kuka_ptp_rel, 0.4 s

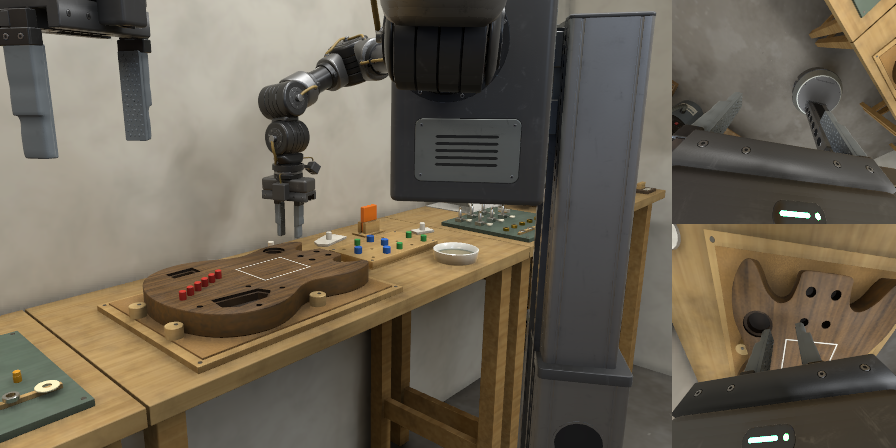R joints 93 52 -114 117 -69 -8 75, 433 -348 112, 0 1 -100, -98 21 0, 32. L joints 3 132 5 131 -64 36 140, 322 460 404, 0 0 -100, 0 -100 0, 110. Torso joints 836. Base. Camera 33 863 443, 23 -94 -24, -97 -23 -1

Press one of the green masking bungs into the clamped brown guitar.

R: PTP_REL {A1 0.74, A2 14.48, A3 -0.52, A4 0.65, A5 -0.75, A6 -0.25, A7 -13.76}
L: PTP_REL {A1 0.00, A2 0.09, A3 0.07, A4 -0.05, A5 0.00, A6 0.12, A7 0.01}
